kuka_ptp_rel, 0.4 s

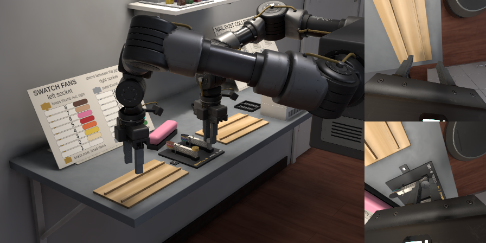R joints 95 0 -112 78 -70 10 93, 544 -27 54, -1 0 -100, -97 25 1, 20. L joints 111 38 -128 96 -64 13 -149, 548 340 111, 0 0 -100, -90 43 0, 60. Torso joints 688. Base. Camera -304 1290 743, 55 -75 -37, -81 -59 0

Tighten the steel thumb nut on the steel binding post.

R: PTP_REL {A1 0.30, A2 -0.01, A3 -0.18, A4 0.01, A5 0.18, A6 0.59, A7 15.33}
R: GRIP(0.1)
L: PTP_REL {A1 0.15, A2 0.01, A3 0.05, A4 0.10, A5 -0.13, A6 0.07, A7 0.06}
SET_torso({t1 -1.2})
